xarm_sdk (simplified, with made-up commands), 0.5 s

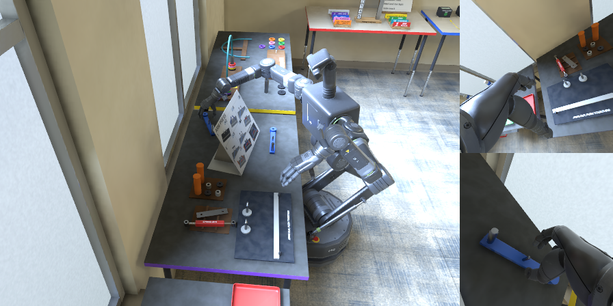R 533 -495 63, 0 0 -100, 100 -4 0, 51, tips 15 14 124, 23 79 125, 6 79 125, -10 40 66, -21 39 60. L 451 459 372, 0 0 -100, -98 21 0, 96, tips 15 12 123, 21 -106 124, 4 -106 125, -13 -107 122, -28 -104 102. Base. Camera 1021 1319 1313, -25 -73 -63, -95 33 0
right.set_servo_cartesian([533.3, -495.0, 62.8, 179.8, -0.2, 87.7])
right.set_gripper_position(448)
right.move_thumb(15.4, 13.8, 124.4)
right.move_index(23.5, 79.4, 125.4)
right.move_middle(6.2, 79.4, 125.3)
right.move_ring(-9.6, 40.1, 66.0)
right.move_little(-21.5, 38.5, 59.6)
left.set_servo_cartesian([451.0, 458.6, 372.2, -179.8, 0.0, -102.0])
left.set_gripper_position(850)
left.move_thumb(15.0, 12.0, 123.1)
left.move_index(21.1, -105.7, 124.2)
left.move_middle(4.0, -106.2, 125.3)
left.move_ring(-12.5, -106.9, 121.5)
left.move_little(-28.1, -104.4, 102.2)
base.move(0.0, 0.0, 0.0)

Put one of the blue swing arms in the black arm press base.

right.set_servo_cartesian([533.0, -495.1, 22.5, 179.8, -0.2, 87.7])
right.set_gripper_position(375)
right.move_thumb(15.4, 20.6, 123.9)
right.move_index(23.5, 75.0, 124.8)
right.move_middle(6.2, 75.0, 124.7)
right.move_ring(-9.6, 40.1, 65.1)
right.move_little(-21.5, 39.5, 59.1)
left.set_servo_cartesian([450.9, 458.7, 372.2, -179.8, 0.0, -102.0])
base.move(0.1, 0.0, 0.0)
